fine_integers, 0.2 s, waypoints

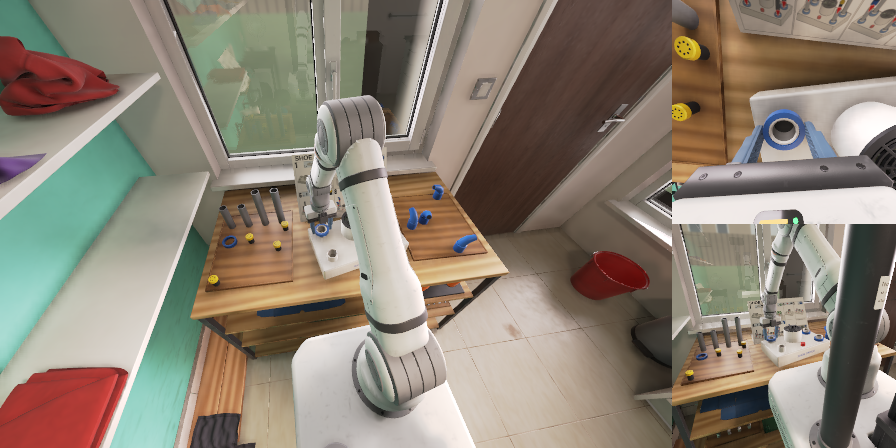R 580 75 102, 0 0 -100, 14 -99 0, 58. Base. Head -12 49. Camera 0 134 790, 65 -13 -75, -20 -98 0
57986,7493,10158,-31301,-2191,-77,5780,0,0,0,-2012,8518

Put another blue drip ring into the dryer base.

58001,7496,9631,-31301,-2191,-88,4595,18,0,0,-2003,8515
